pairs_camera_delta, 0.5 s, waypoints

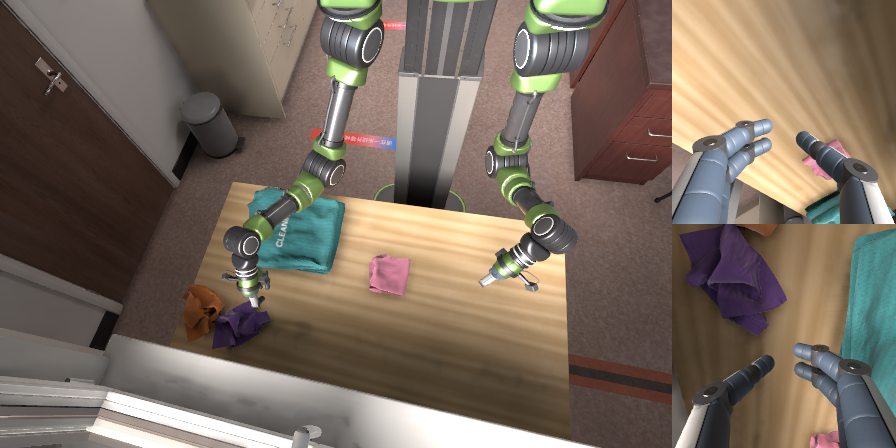R -225 209 1175, 12 44 89, 7 -90 43, 20, tips 0 -19 145, 12 18 147, -12 18 146. L 432 150 1072, -6 41 91, -84 48 -27, 25, tips 0 22 146, 12 -21 146, -12 -20 147. Base. Camera 2022, -11 -44 -89

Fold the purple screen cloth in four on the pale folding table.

R: position x=-63 y=+21 z=+40 rotation rx=+2.6 ry=+9.8 rz=+20.6 grip=+1 thumb thumb_x=+0 thumb_y=+0 thumb_z=+0 index index_x=+0 index_y=+0 index_z=+0 middle middle_x=+0 middle_y=+0 middle_z=+0 | L: position x=+0 y=+0 z=+0 rotation rx=+0.1 ry=+0.0 rz=+0.0 grip=+1 thumb thumb_x=+0 thumb_y=+0 thumb_z=+0 index index_x=+0 index_y=+0 index_z=+0 middle middle_x=+0 middle_y=+0 middle_z=+0 | base forward=+0 left=+0 turn_left=+0.0
